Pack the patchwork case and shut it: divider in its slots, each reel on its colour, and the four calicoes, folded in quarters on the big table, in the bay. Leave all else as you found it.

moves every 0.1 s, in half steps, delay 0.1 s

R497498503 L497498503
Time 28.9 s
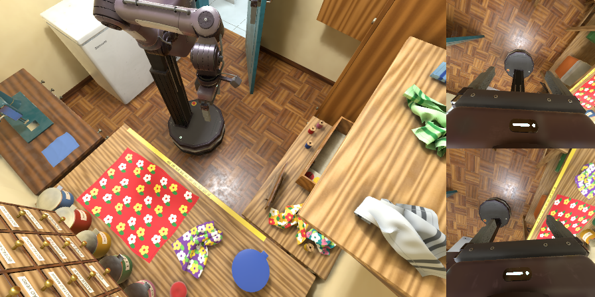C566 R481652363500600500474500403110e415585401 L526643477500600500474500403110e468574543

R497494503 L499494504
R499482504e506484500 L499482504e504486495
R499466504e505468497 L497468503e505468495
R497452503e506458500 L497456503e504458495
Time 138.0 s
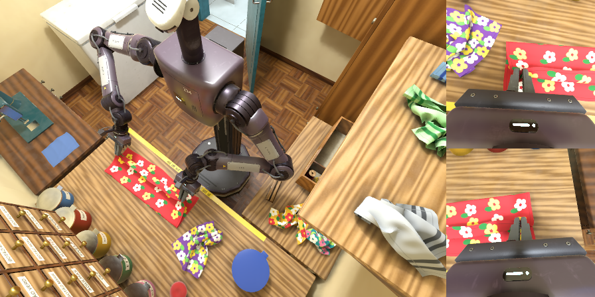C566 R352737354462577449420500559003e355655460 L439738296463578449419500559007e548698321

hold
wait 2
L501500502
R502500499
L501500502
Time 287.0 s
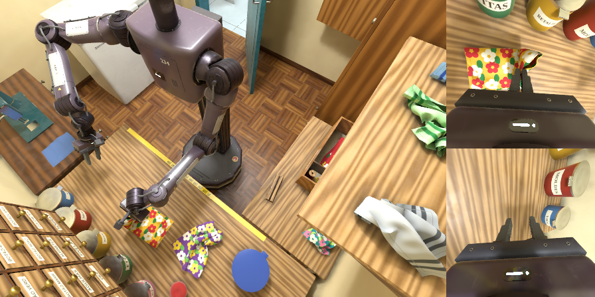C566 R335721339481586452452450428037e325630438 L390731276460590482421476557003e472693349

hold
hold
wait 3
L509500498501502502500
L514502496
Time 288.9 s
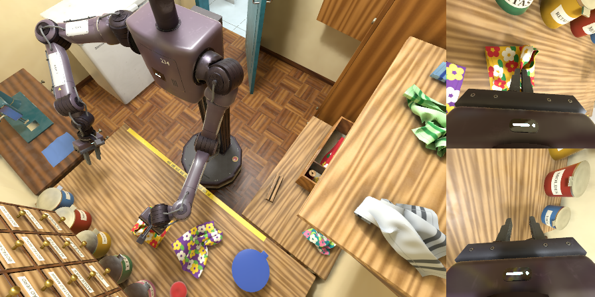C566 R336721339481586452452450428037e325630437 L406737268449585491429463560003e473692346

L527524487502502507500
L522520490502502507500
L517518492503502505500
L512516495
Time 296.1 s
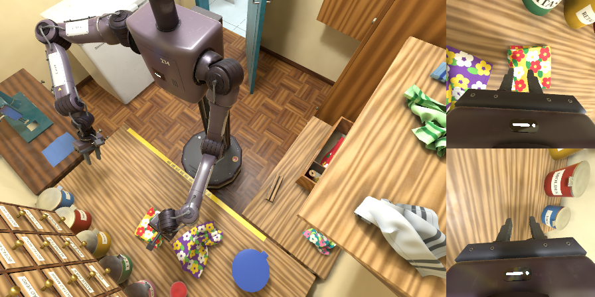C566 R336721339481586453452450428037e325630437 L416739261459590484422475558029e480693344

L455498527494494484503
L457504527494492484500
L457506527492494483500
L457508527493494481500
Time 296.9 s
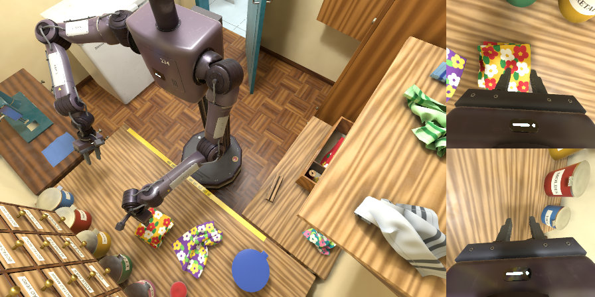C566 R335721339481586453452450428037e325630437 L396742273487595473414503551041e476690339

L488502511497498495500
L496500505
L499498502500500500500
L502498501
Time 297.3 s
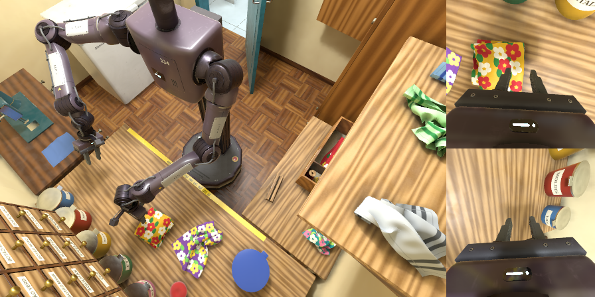C566 R335721339481586452452450428037e325630437 L392743275493595471413508549041e473688337

hold
hold
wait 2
L506500500
hold
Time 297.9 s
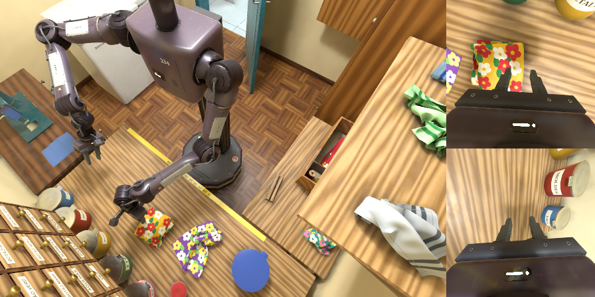C566 R335721339481586452452450428037e325630437 L392743275493595471413508549041e473688337

hold
L502498501
hold
L504500501
L506506502500498500500
L508516502500496500500
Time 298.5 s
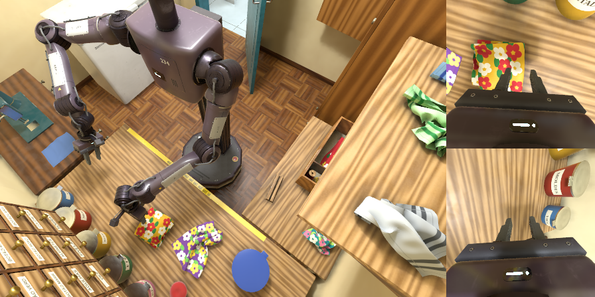C566 R335721339481586452452450428037e325630437 L392743275493595471413508549041e473688337

L510522503500496500500
L509526505500496500500
L507526504
L506524502499498502500
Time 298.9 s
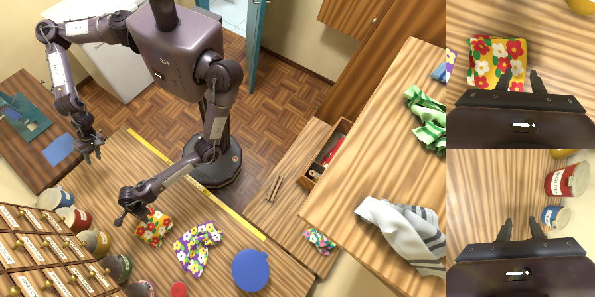C566 R336721339481586452452450428037e325630437 L394749276494595471412509546041e474688337

L504518501
L502512501
L502508501
L502504501
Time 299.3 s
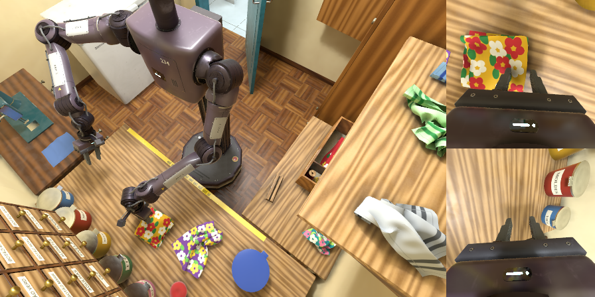C566 R336721339481586452452450428037e325630437 L394753275493595470411508546041e475688337

hold
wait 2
L503500503
L503502503
L504502501
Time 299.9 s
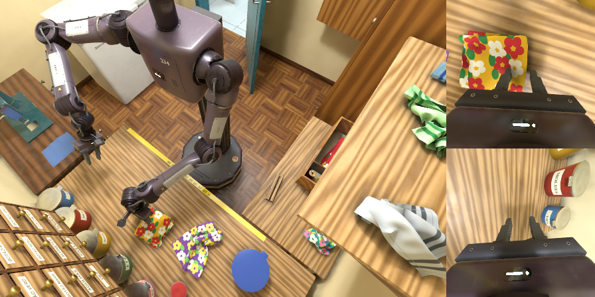C566 R336721339481586452452450428037e325630437 L394753276493595470411508546041e475688337

L502502499
L502504501
L502504501
L506502500500500500490
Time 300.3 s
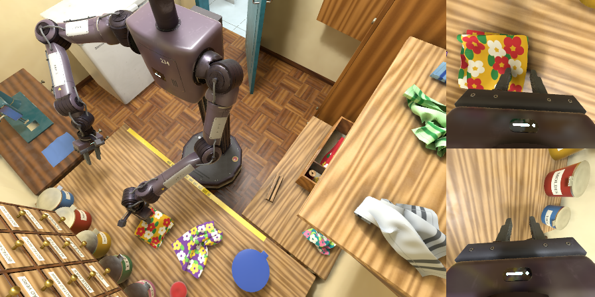C566 R335721339481586452452450428037e325630437 L394754275493595470411508546041e474688337

L509502498
L514502496500500500480
L516502494
L514502496500500500490
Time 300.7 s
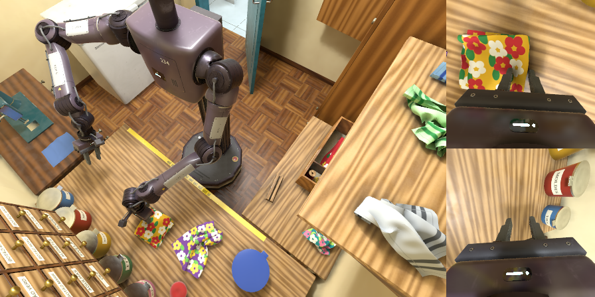C566 R335721339481586452452450428037e325630437 L395755275493595470411508546027e475688337

L514502496500500500490
L514504496500500500491
L514504496500500500493
L513504497501500498494
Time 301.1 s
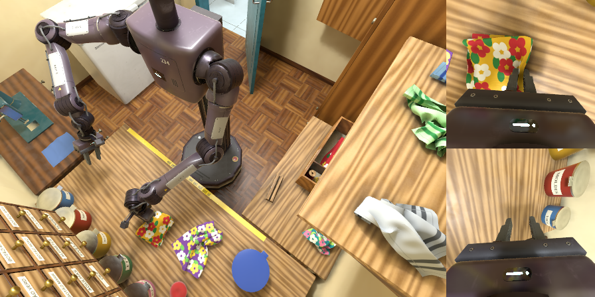C566 R336721339481586452452450428037e325630437 L397754274493595470412508546011e477689337

hold
hold
L506506502
L506506502502498501490
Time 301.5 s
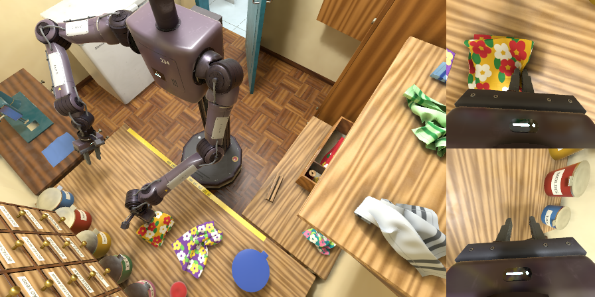C566 R335721339481586452452450428037e325630437 L398754273494595470412509546005e477689337

hold
L506506502500500500500
hold
hold
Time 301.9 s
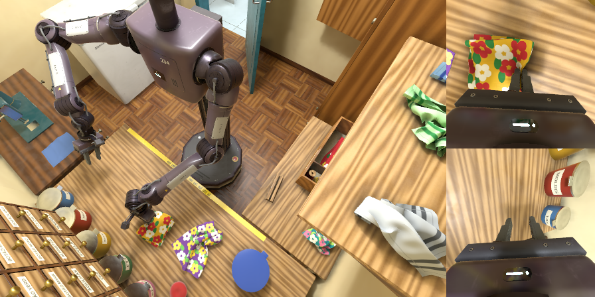C566 R336721339481586452452450428037e325630437 L397754273493595470412508546004e477689337

L502498501
Le495486480
Le497478466
Le497476466
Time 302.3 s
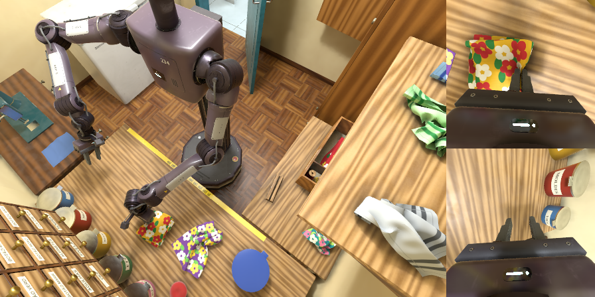C566 R336721339481586452452450428037e325630437 L397754273494595470412509546004e477688335

Le495474467
Le493472467
L504502501e491470466
Le490468468
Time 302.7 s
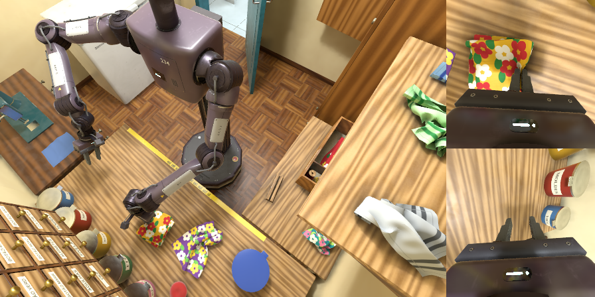C566 R336721339481586452452450428037e325630437 L397754273494595470411509546004e477683328

Le488466470
Le488464470
Le485464471
Le485464473
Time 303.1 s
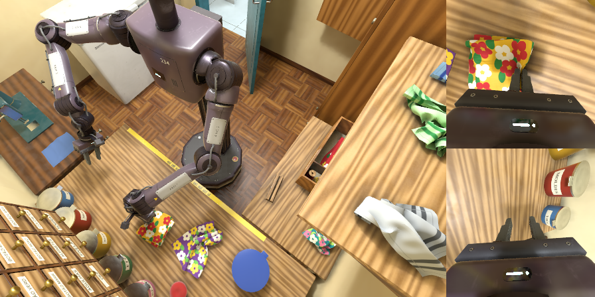C566 R335721339481586452452450428037e325630437 L397754273494595470411509546004e476676321

L506498502e488468478
L508494500
L511484499498500501500
L511468499497500503500
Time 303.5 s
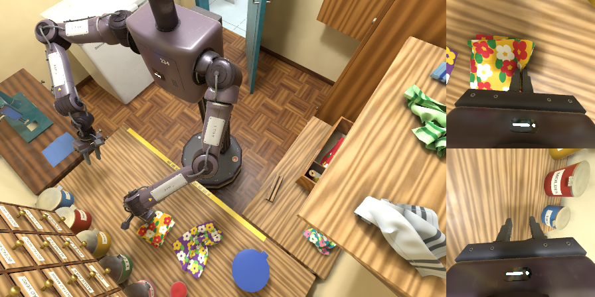C566 R335721339481586452452450428037e325630438 L398753273494595470411509545003e475670316

L513454497495502505500
L514446496495502505500
L516442494495502505500
L518440495494506507500
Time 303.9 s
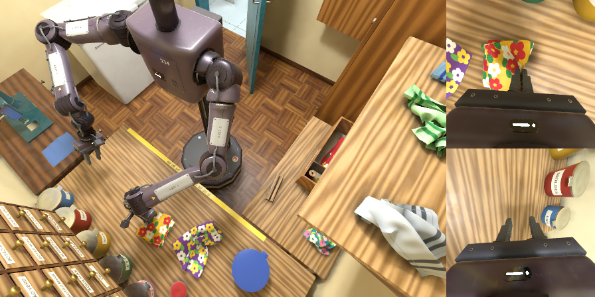C566 R336721339481586452452450428037e325630438 L401743272491594466412508546003e482670314

L520442495495508509500
L522442496495508511500e544484485
L522446496495508511500
L519452497495510509500
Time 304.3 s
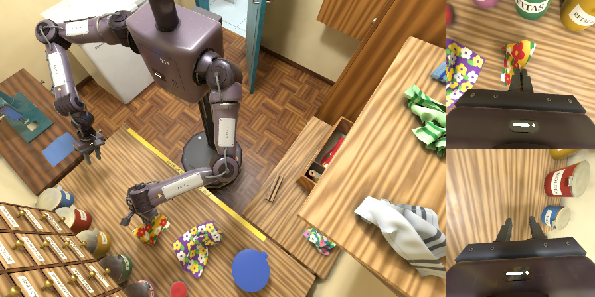C566 R336721339481586452452450428037e325630438 L405730271482591463414504551003e492667312

L515458498493512509500
L513464499493514504500e532478490
L512468503492520500500
L512466503491526495500
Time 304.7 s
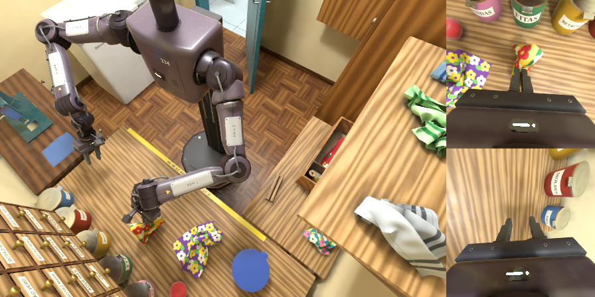C566 R336721338481586452452450428037e325630438 L408721270474588461419503559003e501664310

L513468506490530493500
L512468508488532492500
L512468510488532490500
L512470510488530490500
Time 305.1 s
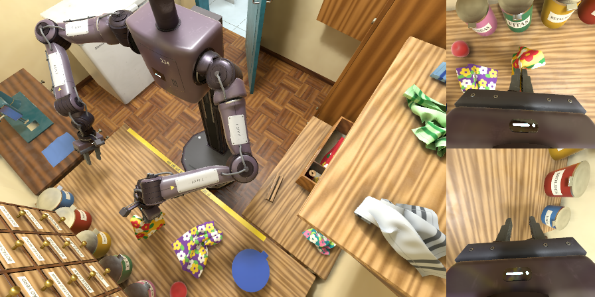C566 R336721338481586453452450428037e325630437 L410715271469586460436512575003e506660309

L510474509488530492500
L508476508488530492500
L508476508488530490500
L508476508486532490500
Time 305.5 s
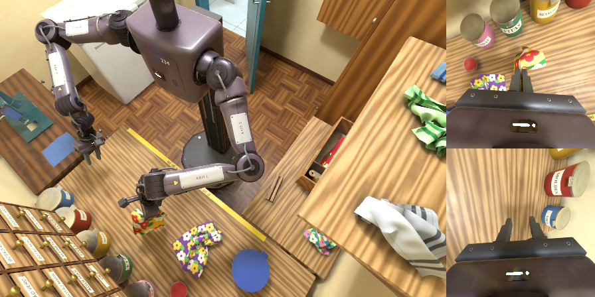C566 R336721339481586453452450428037e325630437 L412709273466585459456524586003e511656308

L507476510488532492500
L509478511488530492500
L508478508488530492500
L508478508488532490500
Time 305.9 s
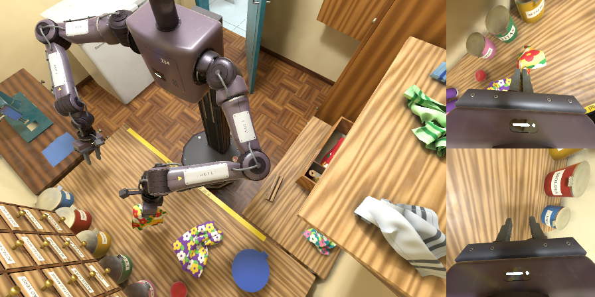C566 R336721338481586453452450428037e325630437 L414704275462583459479535591003e515653308

L507476510488532490500
L509476511488530490500
L509476511488530492500
L510476509488530492500
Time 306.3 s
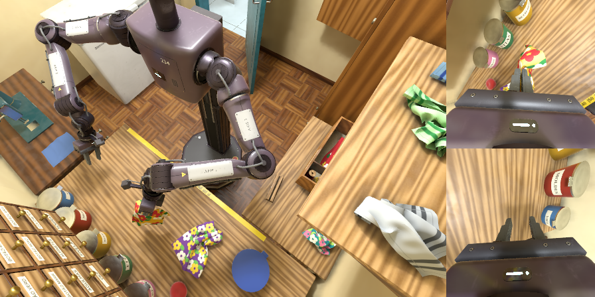C566 R336721338481586453452450428037e325630437 L415700276459582461501543590003e518650308

L507476510488532492500e509480498
L507478510488532490500
L507478510488530490500
L508480508490526493500
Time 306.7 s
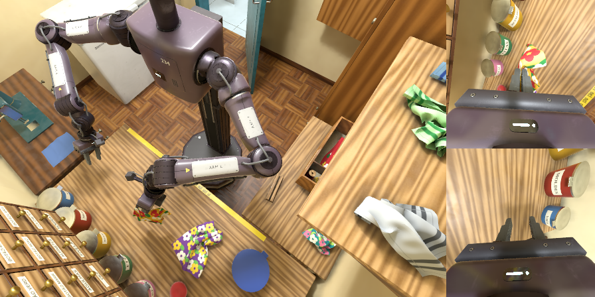C566 R336721338481586453452450428037e325630437 L417694278455582464528551581003e522646308

L506484508493520496500
L505488505495514496500
L503492503497508497500
L501496502498504499500
